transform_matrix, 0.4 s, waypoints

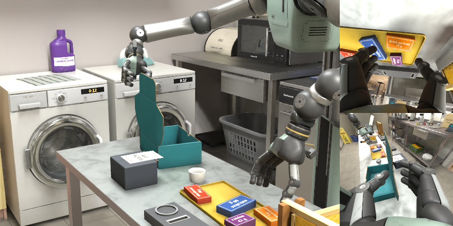R 621 -140 267, -1 96 -30, 100 3 8, 25, tips 0 -25 145, 23 17 147, 0 17 147, -23 17 147. L 292 513 89, 37 3 -93, -33 94 -10, 87, tips 0 53 145, 23 -51 147, 0 -51 147, -23 -51 147. Base. Camera 645 1620 584, -8 -97 -25, -100 9 -1
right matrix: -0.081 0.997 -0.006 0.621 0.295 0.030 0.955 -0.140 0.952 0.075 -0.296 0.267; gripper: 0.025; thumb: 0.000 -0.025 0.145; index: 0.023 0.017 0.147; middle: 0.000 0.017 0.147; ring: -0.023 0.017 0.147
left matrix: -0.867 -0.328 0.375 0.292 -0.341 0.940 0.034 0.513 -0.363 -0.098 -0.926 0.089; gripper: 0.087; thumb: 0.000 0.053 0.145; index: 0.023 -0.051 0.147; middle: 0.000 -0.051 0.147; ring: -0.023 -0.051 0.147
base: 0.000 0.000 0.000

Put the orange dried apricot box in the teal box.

right matrix: -0.080 0.997 -0.006 0.622 0.294 0.030 0.955 -0.140 0.952 0.075 -0.296 0.267; gripper: 0.016; thumb: 0.000 -0.019 0.145; index: 0.023 0.015 0.146; middle: 0.000 0.015 0.146; ring: -0.023 0.015 0.146
left matrix: -0.871 -0.303 0.386 0.292 -0.308 0.950 0.051 0.515 -0.382 -0.075 -0.921 0.067; index: 0.023 -0.052 0.147; middle: 0.000 -0.052 0.147; ring: -0.023 -0.052 0.147
